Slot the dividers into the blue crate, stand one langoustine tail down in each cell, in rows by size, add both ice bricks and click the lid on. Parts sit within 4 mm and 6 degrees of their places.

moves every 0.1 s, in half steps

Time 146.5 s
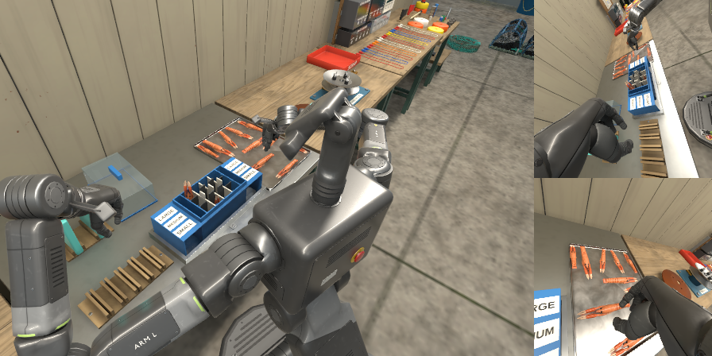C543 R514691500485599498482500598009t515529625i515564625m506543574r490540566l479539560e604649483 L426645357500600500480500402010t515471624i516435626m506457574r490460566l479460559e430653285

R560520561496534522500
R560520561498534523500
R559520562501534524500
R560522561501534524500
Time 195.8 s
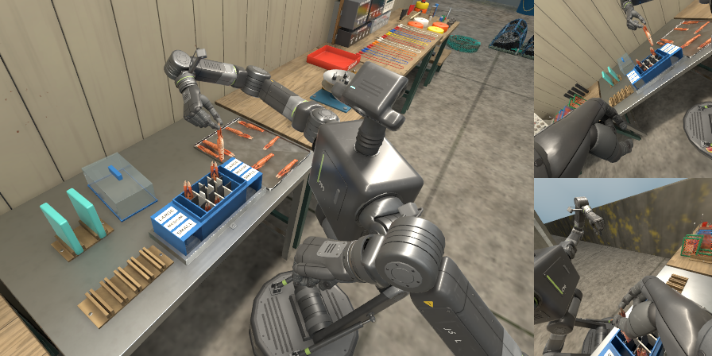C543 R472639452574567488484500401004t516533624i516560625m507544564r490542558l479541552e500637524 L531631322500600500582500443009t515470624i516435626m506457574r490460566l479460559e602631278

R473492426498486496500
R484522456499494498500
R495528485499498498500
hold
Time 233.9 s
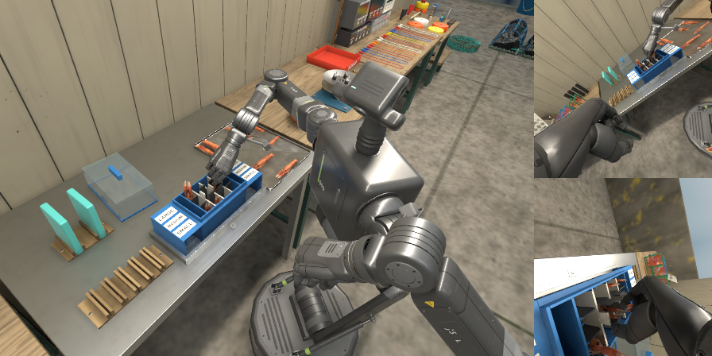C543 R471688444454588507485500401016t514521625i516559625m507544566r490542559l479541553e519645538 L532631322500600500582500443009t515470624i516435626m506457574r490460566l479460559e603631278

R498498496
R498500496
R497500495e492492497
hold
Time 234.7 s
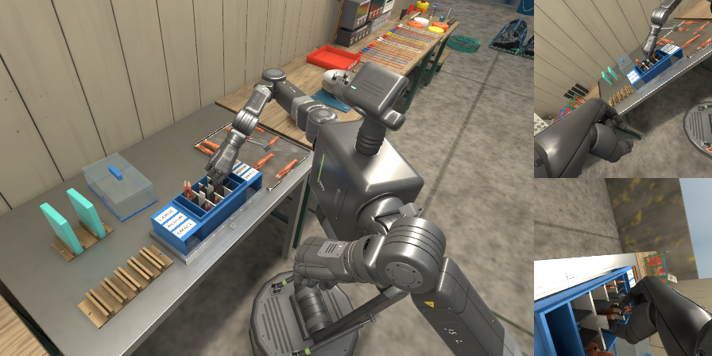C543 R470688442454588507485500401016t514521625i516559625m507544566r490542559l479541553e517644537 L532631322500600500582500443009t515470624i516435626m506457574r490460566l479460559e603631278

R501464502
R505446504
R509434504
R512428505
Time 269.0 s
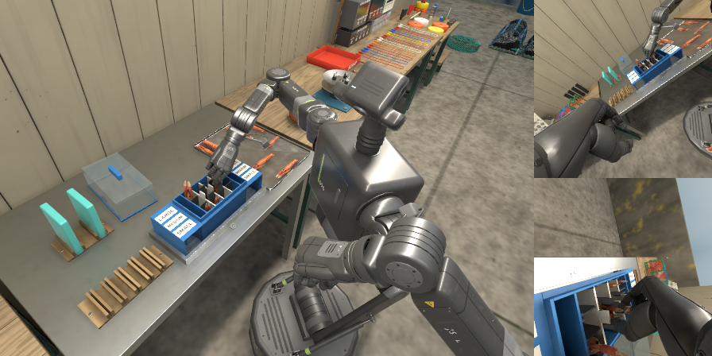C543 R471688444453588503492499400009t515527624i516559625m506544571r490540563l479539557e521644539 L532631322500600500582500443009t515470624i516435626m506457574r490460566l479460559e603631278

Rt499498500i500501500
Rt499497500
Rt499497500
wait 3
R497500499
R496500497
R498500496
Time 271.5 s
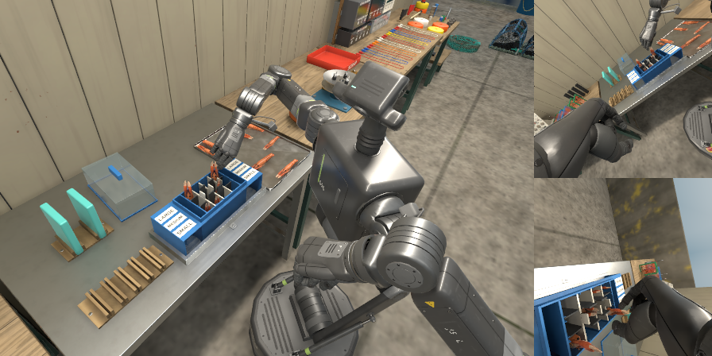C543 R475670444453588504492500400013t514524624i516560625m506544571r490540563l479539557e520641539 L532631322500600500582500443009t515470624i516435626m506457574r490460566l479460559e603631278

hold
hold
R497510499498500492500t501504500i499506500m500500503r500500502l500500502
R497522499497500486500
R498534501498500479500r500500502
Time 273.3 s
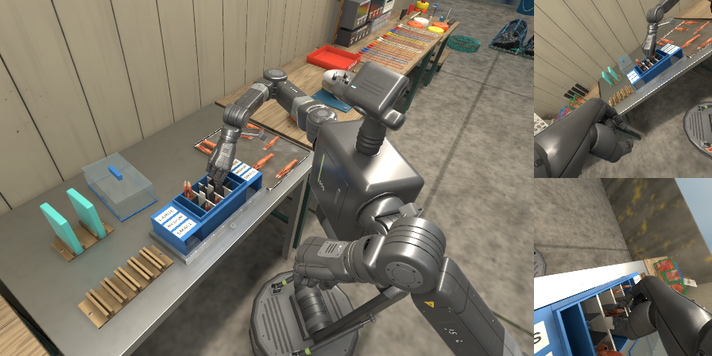C543 R474688444472596502492500400007t515531624i515562626m506544574r490540566l478539560e518644538 L532631322500600500582500443009t515470624i516435626m506457574r490460566l479460559e603631278

Rt500504500i501495500
Rt500504500i500495500
Rt500501500i500498500
Rt500502499i500497499m500500499r500500499l501500499
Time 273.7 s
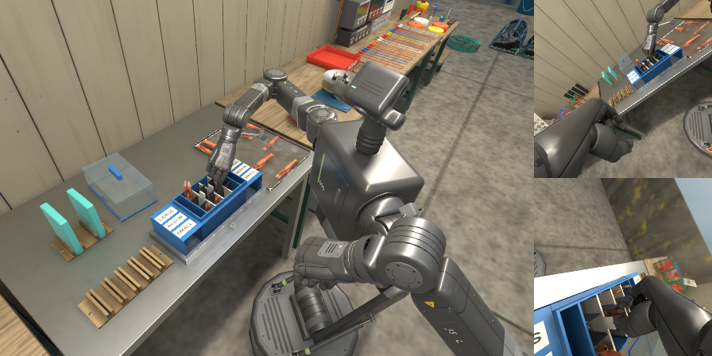C543 R474688444472596502492500400005t515532625i516560626m506544574r490540566l478539560e518644538 L532631322500600500582500443009t515470624i516435626m506457574r490460566l479460559e603631278

Rt500505499i501496499m500500498r500501498l501500498
Ri501495499m500500497r500500497
Rr500501498l500501498
Rm500500498
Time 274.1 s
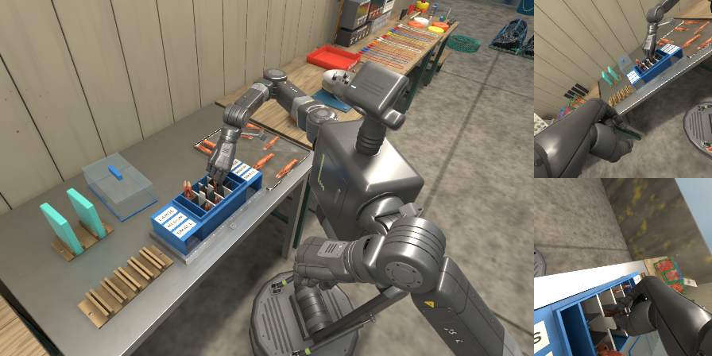C543 R474688444472596502492500400000t515537624i517555625m506544571r490541563l479540557e518644538 L532631322500600500582500443009t515470624i516435626m506457574r490460566l479460559e603631278

Rr500500499
Rt500498501i500502501m500500502r500499502l500499502
Rt500503501i500498501m500500504r500499503l500499503
Ri500497500r500500503
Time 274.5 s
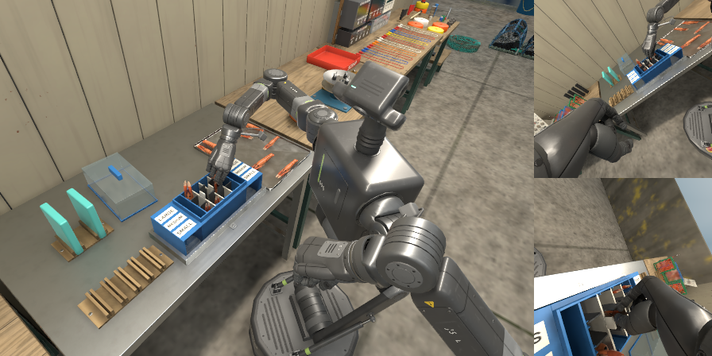C543 R474688444472596502492500400000t515537625i516555626m506544573r490540565l478539559e518644538 L532631322500600500582500443009t515470624i516435626m506457574r490460566l479460559e603631278

Rt500506500i500495500
Rt500494499i499507499
Rt500486499i498514500
Rt500488500i499513500
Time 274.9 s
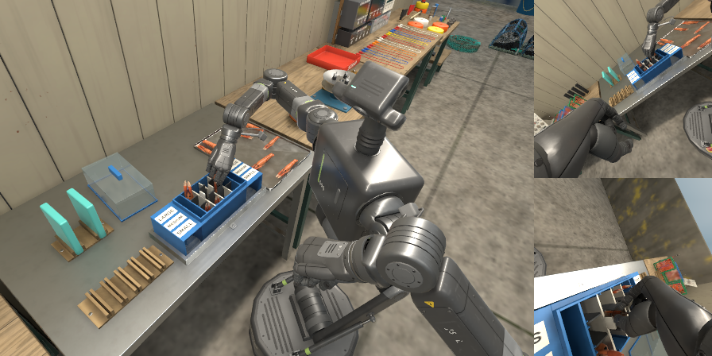C543 R474688444472596502492500400006t515531624i515561625m506544574r490540566l478539560e518644538 L532631322500600500582500443009t515470624i516435626m506457574r490460566l479460559e603631278

Rt500493500
hold
hold
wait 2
R498488501
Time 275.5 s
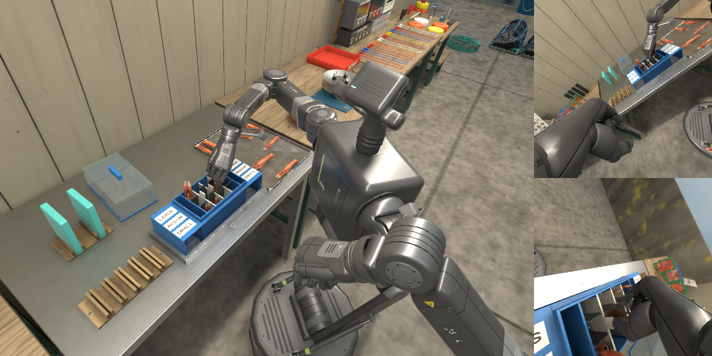C543 R474688444472596502492500400012t515528624i515566626m506544575r490540566l478539560e518644538 L532631322500600500582500443009t515470624i516435626m506457574r490460566l479460559e603631278

R498468501
R492444502
R485428501
R482428500
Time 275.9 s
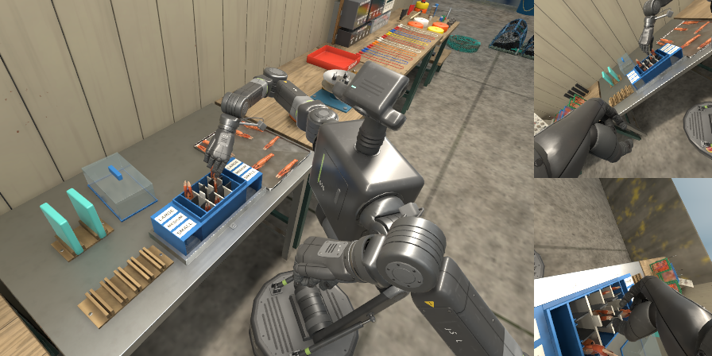C543 R472676444472596502492500400012t515528624i515566626m506544575r490540566l478539560e517643537 L532631322500600500582500443009t515470624i516435626m506457574r490460566l479460559e603631278

R487440500
R489462501
R494482501
hold
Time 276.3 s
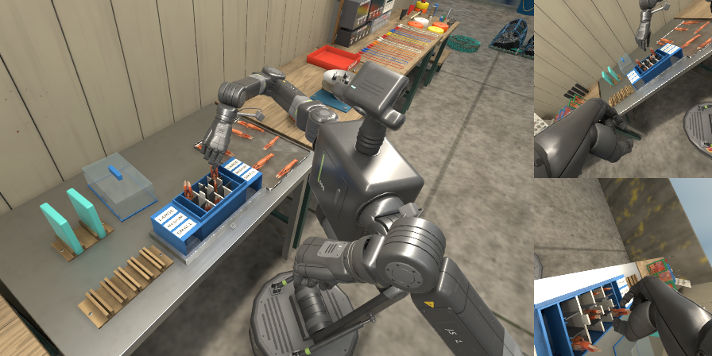C543 R471670444472596502492500400012t515528624i515566626m506544575r490540566l478539560e515641536 L532631322500600500582500443009t515470624i516435626m506457574r490460566l479460559e603631278

hold
hold
R500506522t500496500i500504500
R502512548501502502500
R504520579500508509500
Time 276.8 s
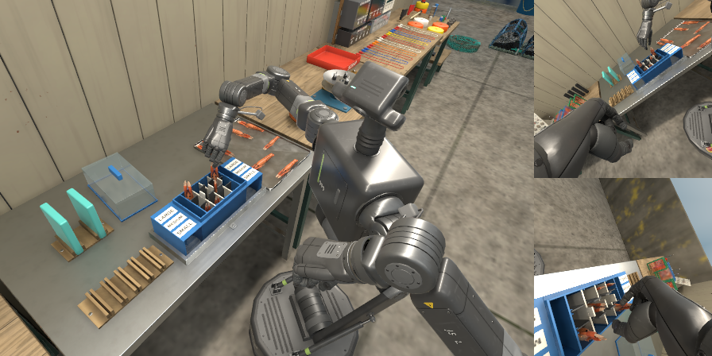C543 R471671450471596503491500400017t515525624i516569626m506544575r490540566l478539560e519641538 L531631322500600500582500443009t515470624i516435626m506457574r490460566l479460559e603631278

R509524597501514515500
R511528605503516519500
R510528607504516521500e636492525
R507528606506518520500e633496515
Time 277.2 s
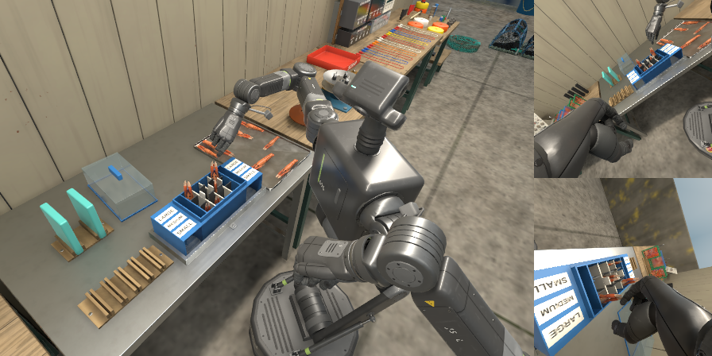C543 R473677472459591508479500402018t515524624i516570626m506544574r490540566l478539560e546640546 L532631322500600500582500443009t515470624i516435626m506457574r490460566l479460559e603631278

R508528604506518520500
R506530605506518520500
R507530606506518521500
R506528605508518521500e598502481
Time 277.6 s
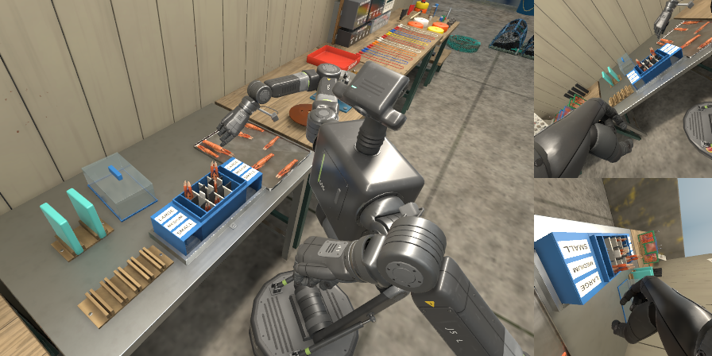C543 R474683494448583518467499406018t515524624i516570626m506544574r490540566l478539560e570638545 L532631322500600500582500443009t515470624i516435626m506457574r490460566l479460559e603631278

R507530606510518520500e587510478
R506530605509518518500e576514477
R507534602509518518500e564514476
R506550587509518518500e553518480
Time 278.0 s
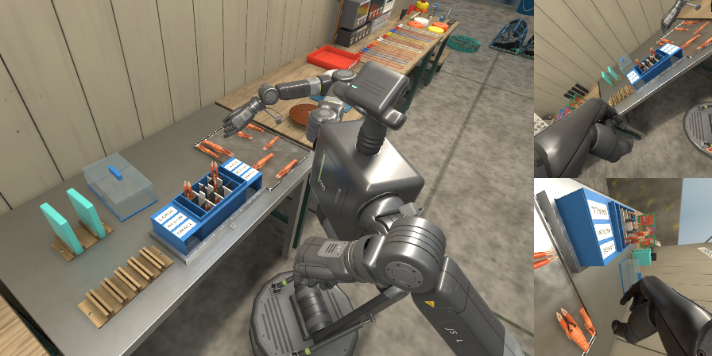C543 R476689516440574530455500410018t515524624i516570626m506544574r490540566l478539560e586641540 L532631322500600500582500443009t515470624i516435626m506457574r490460566l479460559e602630278

R502570566510518520500e531516486
R501588538511518517500e514526493
R500596513509514513500e512562492
R498582496506508508500e510578488 Le500502500
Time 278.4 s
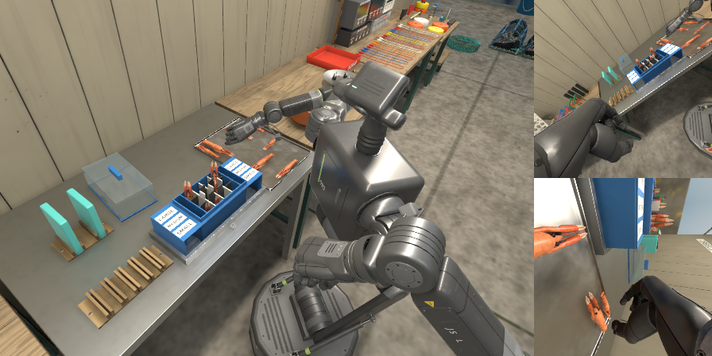C543 R476707523436565541446500416018t515524624i516570626m506544575r490540566l478539560e590648538 L532631322500600500582500443009t515470624i516435626m506457574r490460566l479460559e602630278

R497560495e505566488
R500534496503502501500e505532493
Re503510496
R499500498500500500500
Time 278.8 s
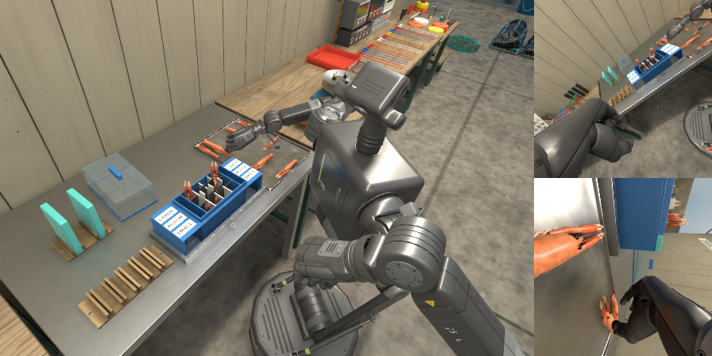C543 R476713523436564543445500417018t515524624i516570626m506544575r490540566l478539560e591657537 L532631322500600500582500443009t515470624i516435626m506457574r490460566l479460559e602630278

R498498501
hold
hold
R496518497t500499500i499501500
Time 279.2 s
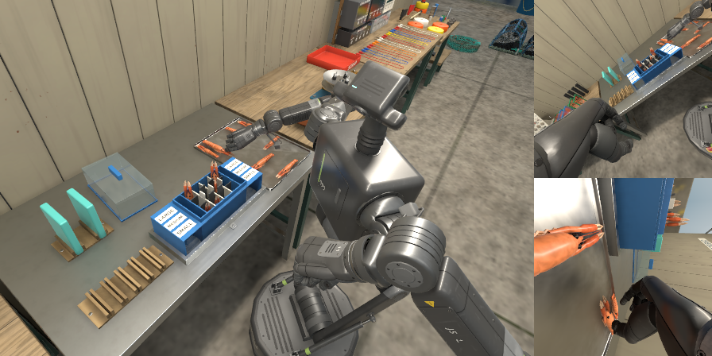C543 R476713523436564542445500417018t515524624i516570626m506544575r490540566l478539560e591657537 L532631322500600500582500443009t515470624i516435626m506457574r490460566l479460559e602630278

R496538497
R496546497
R497542499499500498500
R497526499
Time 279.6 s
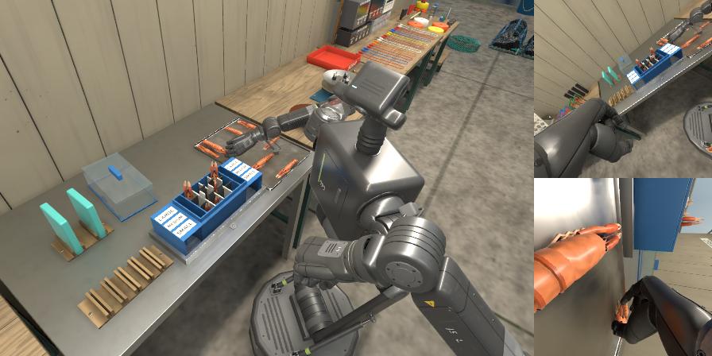C543 R476722523436565542445500417019t515523624i515570626m506544575r490540566l478539560e589661537 L532631322500600500582500443009t515470624i516435626m506457574r490460566l479460559e602630278

hold
hold
R499498498
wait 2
Rt500503500i500496500
Rt500505500i500494500
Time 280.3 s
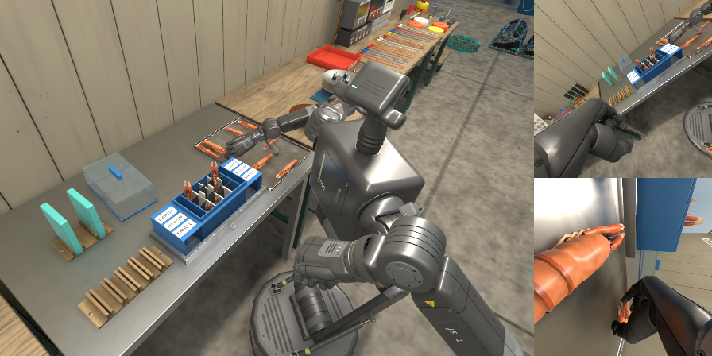C543 R476723523436565542445500417018t515523624i515570626m506544574r490540566l478539560e589662537 L532631322500600500582500443009t515470624i516435626m506457574r490460566l479460559e602630278

Ri500494500
Rt500504500i500494500
Rt500501500i500497499
Rt500505499i501494498m500500499r500500499l501500499
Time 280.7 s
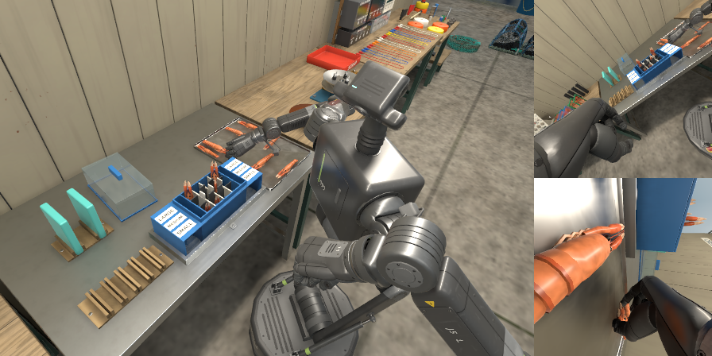C543 R476722523436565542445500417013t515527625i515565626m506544574r490540566l478539560e589662537 L532631322500600500582500443009t515470624i516435626m506457574r490460566l479460559e602630278

Rt501510498i502490497m500500497r500500497l501500497
Rt501511497
R497496499t501511497i501490497m500500497r500500497l501500497
R495486503496500493500m500500497r500500497l501500497e489478510
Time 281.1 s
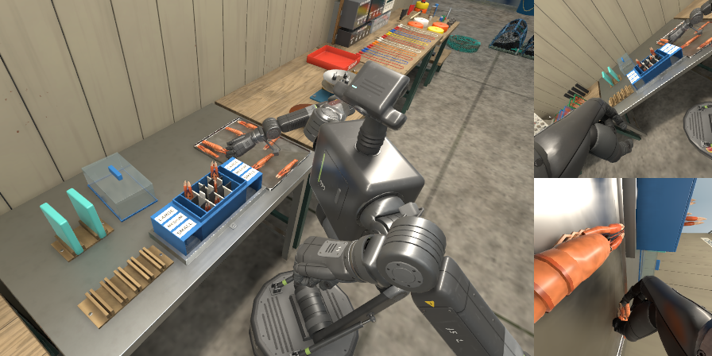C543 R476722523436565542445500417011t515528624i515564625m507544572r490540563l479539557e589662537 L532631322500600500582500443009t515470624i516435626m506457574r490460566l479460559e602630278

R492474506490500485500m500500497r500500497
R487460509485500476500m500500497r500500497l500500498
R480450510480500470500m500500497r500500497l500500498e438392532
R478444509478500466500
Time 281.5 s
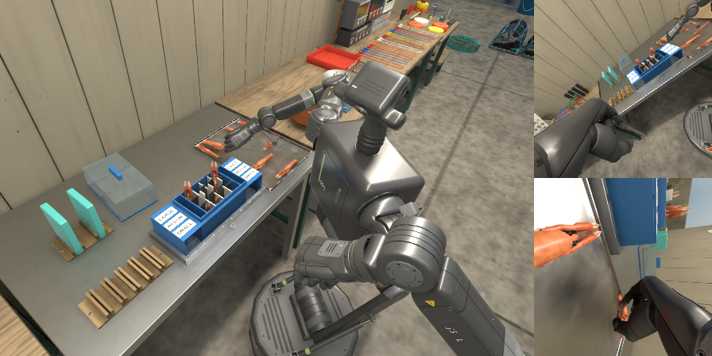C543 R474716524447577535445501416011t515528624i515564625m507544568r490540560l479539554e580645543 L532631322500600500582500443009t515470624i516435626m506457574r490460566l479460559e602630278

R478444509476502467500m500500497r500501498l500501498
R480444510476502467500
R483448511478500466500m500500497r499501498
R480450510478500466500
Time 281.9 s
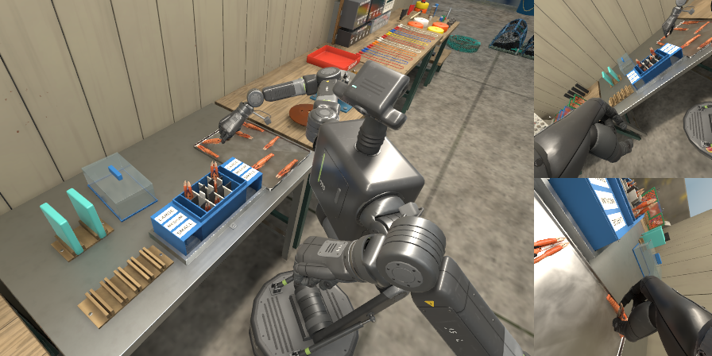C543 R471705526467592522445500417011t515528624i515564625m507544565r490541558l479540552e572642545 L532631322500600500582500443009t515470624i516435626m506457574r490460566l479460559e603630278

R480452510478500466500m500501498r499501499l500501499
R480456510478500466500
R482458509478500466500
R484460508478500466500r500502499l500501500
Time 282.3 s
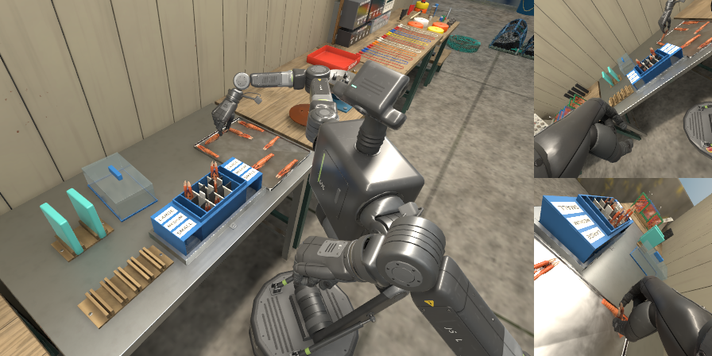C543 R469696528490599506445500416012t515528624i515564625m507545563r490542557l478541551e560641546 L532631322500600500582500443009t515470624i516435626m506457574r490460566l479460559e603630278

R484462508478500466500
R484464508478500466500
R483462506477500464500
R483460506478500466500
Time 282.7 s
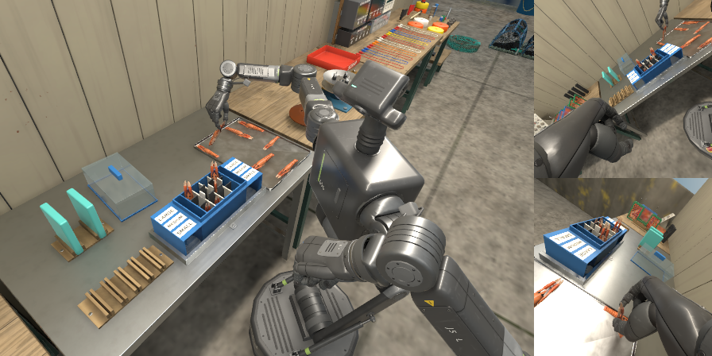C543 R467689529514598490445499416012t515528624i515564625m507545563r490543556l478542551e545641546 L532631322500600500582500443009t515470624i516435626m506457574r490460566l479460559e603630278

R483456502480500465500
R485446488481498467500
R485436467483494471500
R487434435492486484500
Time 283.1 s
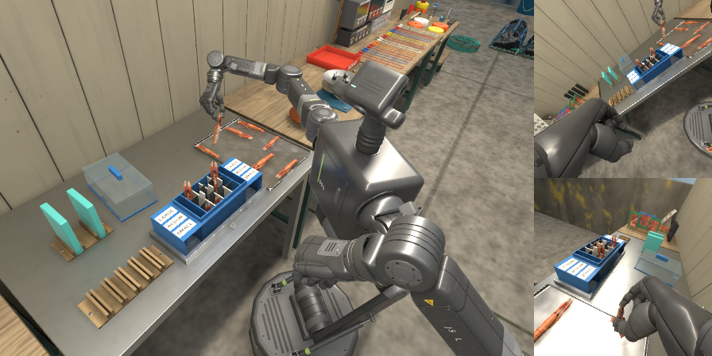C543 R464678527536590477446500416012t515528624i515564625m507545563r490543556l478542551e531642543 L532631322500600500582500443009t515470624i516435626m506457574r490460566l479460559e603631278

R490440406499476498500
R496446392506470512500
R497448389509470518500
R497450389507470519500
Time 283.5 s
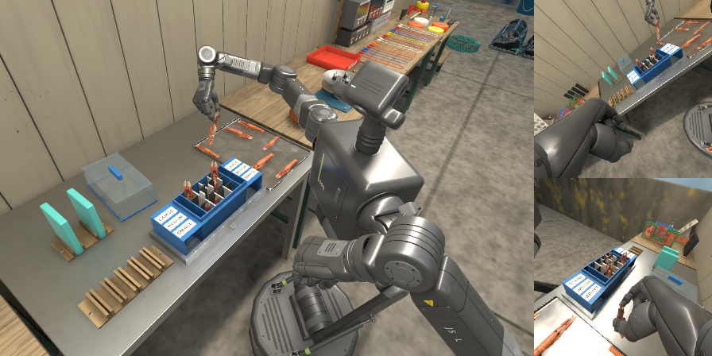C543 R463667507535593486463500407012t515528624i515564625m507545563r490543556l478542551e526641541 L532631322500600500582500443009t515470624i516435626m506457574r490460566l479460559e603630278

R497450389505468513500
R494450391501468502500
R490452393497470490500e422484457 Le500502500
R489458400495472478500
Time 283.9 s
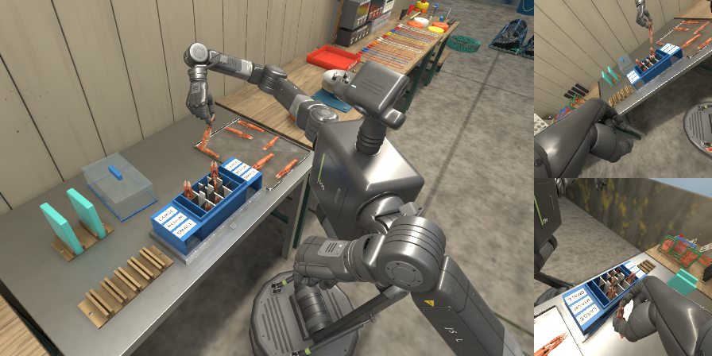C543 R462657485535594495485501401012t515528624i515564625m507545563r490543556l478542551e514639535 L532631322500600500582500443009t515470624i516435626m506457574r490460566l479460559e603631278

R489460409496474471500
R491464412497476468500
R492464414500476469500
R493462412502476472500
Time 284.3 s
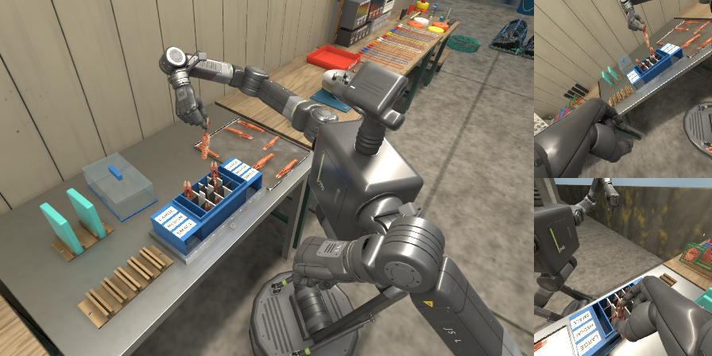C543 R461649467554584502503500400012t515528624i515564625m507545563r490543556l478542551e497636521 L531631322500600500582500443009t515470624i516435626m506457574r490460566l479460559e602631278

R493460407502476477500e432478416
R495466420502484486500
R499474440501492493500
R501486470
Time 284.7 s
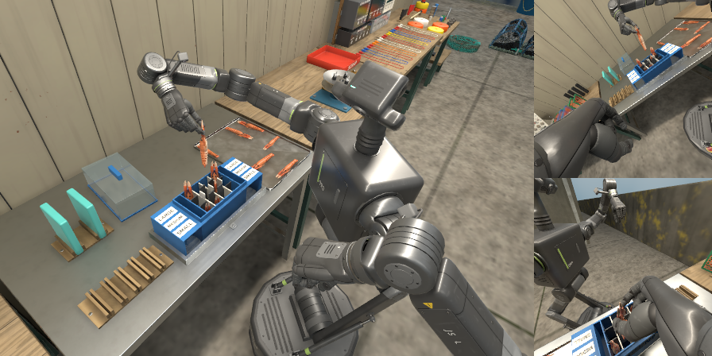C543 R461642451563577510515501401012t515528624i515564625m507545563r490543556l478542551e486632507 L531631322500600500582500443009t515470624i516435626m506457574r490460566l479460559e603630278

hold
hold
hold
hold
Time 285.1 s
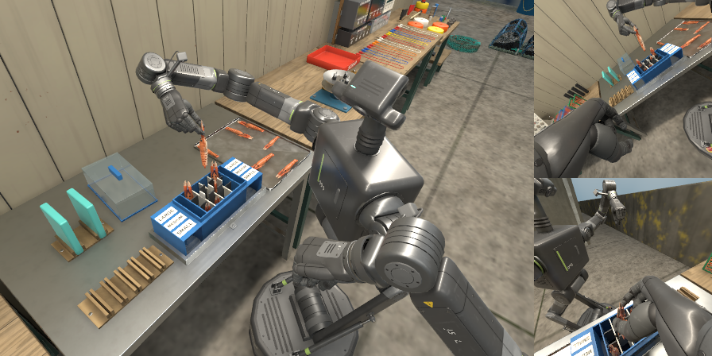C543 R461641450563577510515500401012t515528624i515564625m507545563r490543556l478542551e485632506 L531631322500600500582500443009t515470624i516435626m506457574r490460566l479460559e603631278

R500522500
R498546501499500498500
R499568503501500497500
R498576505e505526513
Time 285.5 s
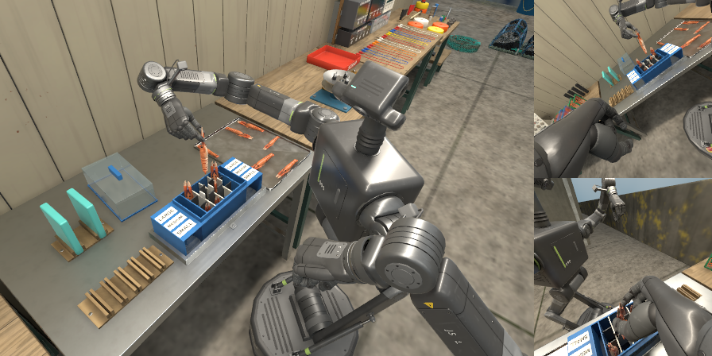C543 R460650450563577510515500401012t515528624i515564625m507545563r490543556l478542551e486636507 L531631322500600500582500443009t515470624i516435626m506457574r490460566l479460559e603631278

R499584503
R501586502
R501586502
R500586500
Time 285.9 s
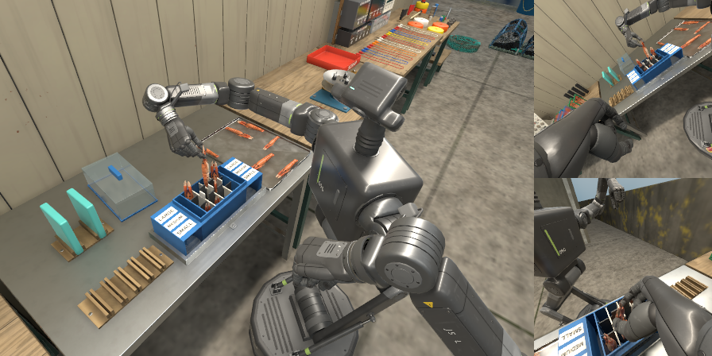C543 R460667450564576510515501401012t515528624i515564625m507545563r490543556l478542551e487643510 L531631322500600500582500443009t515470624i516435626m506457574r490460566l479460559e602631278

R500584500
R500580500e503524501
R501566502
R501548502
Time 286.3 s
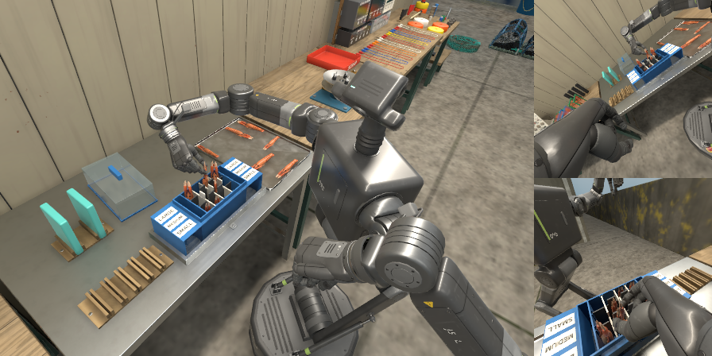C543 R460683450564576510515501401012t515528624i515564625m507545563r490543556l478542551e488648510 L531631322500600500582500443009t515470624i516435626m506457574r490460566l479460559e603630278

R500526500
hold
hold
hold
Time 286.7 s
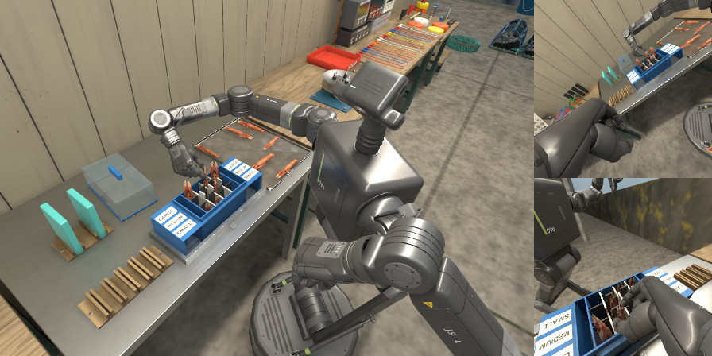C543 R460687450564576510515501401012t515528624i515564625m507545563r490543556l478542551e488650510 L531631322500600500582500443009t515470624i516435626m506457574r490460566l479460559e603631278

hold
R501498502
R503496501
hold
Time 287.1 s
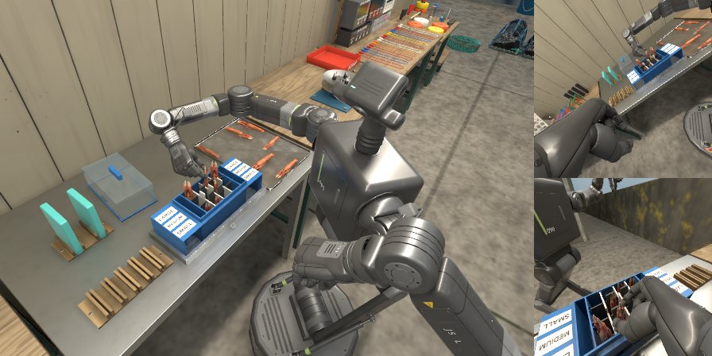C543 R460687450564577510515501401012t515528624i515564625m507545563r490543556l478542551e488650510 L531631322500600500582500443009t515470624i516435626m506457574r490460566l479460559e603631278

hold
hold
R501500502
R500504504
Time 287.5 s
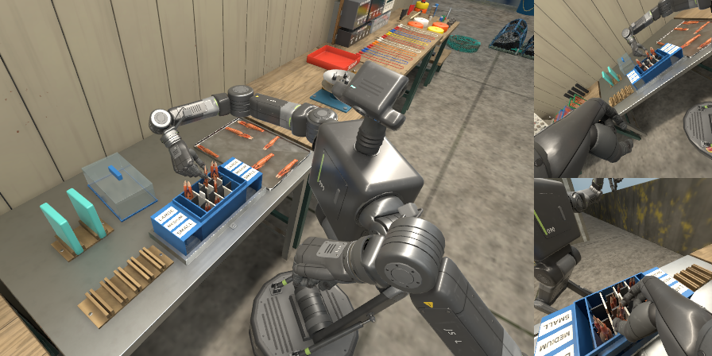C543 R461687450564577510515501401012t515528624i515564625m507545563r490543556l478542551e488650510 L531631322500600500582500443009t515470624i516435626m506457574r490460566l479460559e603631278

hold
R501504502
hold
hold
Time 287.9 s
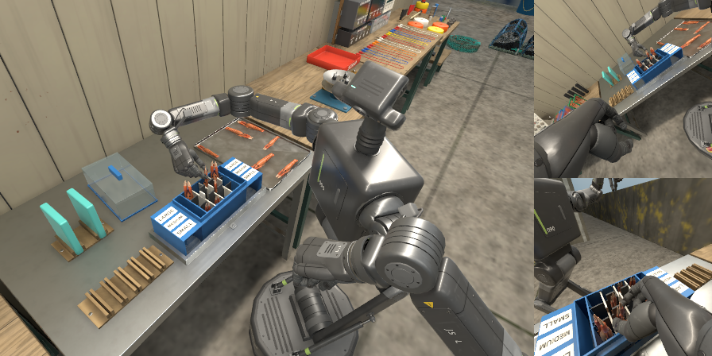C543 R461687451564577510515501401011t516528624i515564625m507545563r490543556l478542551e488650510 L532631322500600500582500443009t515470624i516435626m506457574r490460566l479460559e603631278

hold
Rt499492500i500499500l501500500
Rt499491501i500499500
Rt499491500i500501500
Rt499491500i500501500
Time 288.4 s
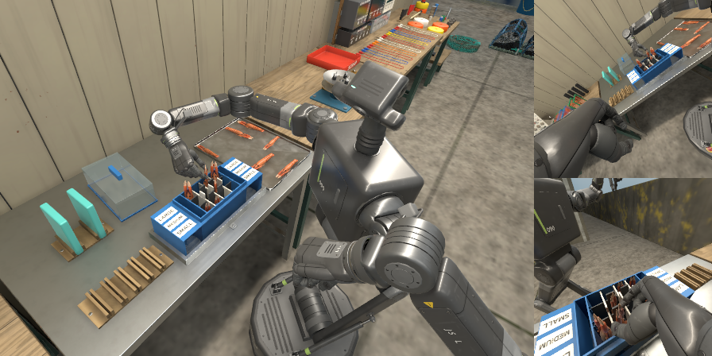C543 R461688451564577510515501401019t515520625i515563625m507545563r490543556l478542551e488650510 L531631322500600500582500443009t515470624i516435626m506457574r490460566l479460559e603631278

Rt499492500
Rt499496500
hold
Rt500501500
